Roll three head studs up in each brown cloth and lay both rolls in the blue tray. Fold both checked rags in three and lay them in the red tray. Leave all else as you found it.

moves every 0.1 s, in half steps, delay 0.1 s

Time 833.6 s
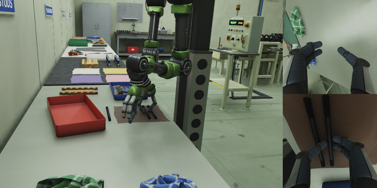C517 R508620572498600500402498481015t500484645i512516646m488516647e514556652 L488600492481577439523564573040t500529645i512472646m488472646e551559578

R503470503498502512500t500499501i500501500
R501472504498508514500t500499501
R497478508499516515500
R490484518499524515500t500499500
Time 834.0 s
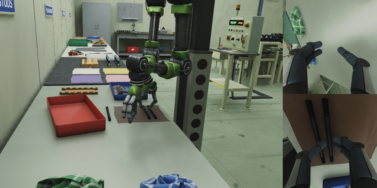C517 R508616572492600499402492483016t500483645i512516646m488516647e515556654 L488600492481577439523564573040t500529645i512472646m488472646e551559578

R477488530501530517500
R464490545501534517500
R451492558501536517500
R441492569501536517500
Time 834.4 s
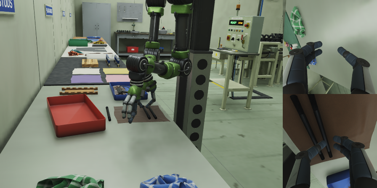C517 R504614577483599501401483498017t500482645i512517646m488516647e516558659 L488600492481577439523564573040t500529645i512472646m488472646e551559578

R431494582501536517500
R421496594501534517500
R414496600501534517500
R421498592501530515500
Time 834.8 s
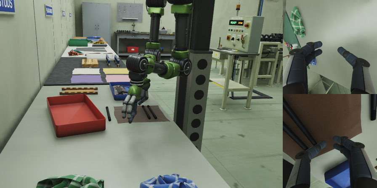C517 R493614589475597505405475517017t500482645i512517646m488516647e518559669 L488600493481577439523564573040t500529645i512472646m488472646e551559578

R434498577501524511500
R458498551
R478498529501508504500
hold
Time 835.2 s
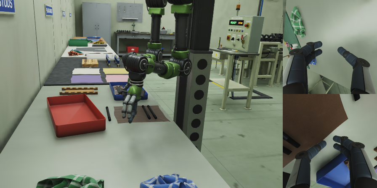C517 R483613601471595509409470528017t500482645i512517646m488516647e521560678 L488600493481577439523564573040t500529645i512472646m488472646e551559578

hold
hold
hold
R502496501 L501494503
R502486501e500486500 L501484503e500486500
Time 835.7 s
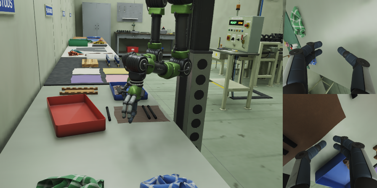C517 R482613601470595509409469529017t500482645i512517646m488516647e521560679 L488600493481577439523564573040t500529645i512472646m488472646e551559578

R502468501e500470500 L502468501e500470500
R502450501e500454500 L502450501e498454499
R501434503e500446500 L502434501e499446497
R501432503e500442500 L501430503e499444497
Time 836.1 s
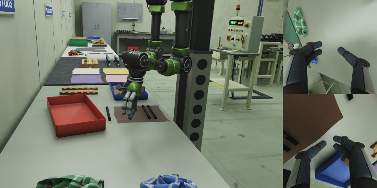C517 R482607601470595509409469529017t500482645i512517646m488516647e521554678 L488594493481577439523564573040t500529645i512472646m488472646e551553578

R501434503e500442500 L501434503e498442499
R502440501e500442500 L501440503e500442500
R502442501e500442500 L502440501e500442500
R502442501e500442500 L502440501e500442500
